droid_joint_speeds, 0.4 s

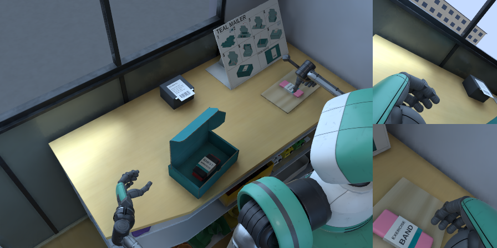R joints 49 37 -39 63 14 -78 88, 618 -433 70, 12 4 -99, 31 -95 0, 58, tips 15 10 125, 21 83 125, 4 83 125, -13 84 122, -27 86 109. L joints -20 35 30 97 111 -48 1, 434 401 141, 40 -86 -33, -91 -42 1, 48, tips 15 -15 124, 21 -78 126, 4 -78 125, -13 -79 122, -27 -81 110. Torso joints 300. Base. Camera -179 516 1205, 56 -26 -78, -43 -90 0

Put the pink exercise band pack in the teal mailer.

[0.15, -0.26, -0.05, -0.62, -0.10, 0.36, -0.05, 0.40, 0.000, 0.000, 0.000, 0.000, 0.000, 0.000, 0.000, 0.000, 0.000, 0.000, 0.000, 0.000, 0.000, 0.000, 0.000, 0.00, 0.00, 0.00, 0.00, 0.00, 0.00, 0.00, 0.50, 0.000, 0.000, 0.000, 0.000, 0.000, 0.000, 0.000, 0.000, 0.000, 0.000, 0.000, 0.000, 0.000, 0.000, 0.000, 0.000, 0.000, 0.000, 0.000]
